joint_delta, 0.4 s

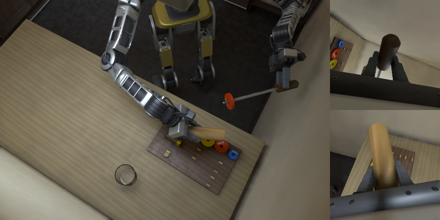R joints 69 33 -49 71 -95 71 -47, 626 -143 199, 37 59 -72, 92 -35 19, 44. L joints 31 49 -28 121 -157 41 -47, 560 191 262, 93 -34 -13, 17 7 98, 30. Torso joints 427. Base. Camera 859 -290 1139, -35 6 -94, 26 97 -4

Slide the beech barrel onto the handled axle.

R536550527563567586375490 L499499501501499499502470 B500500500
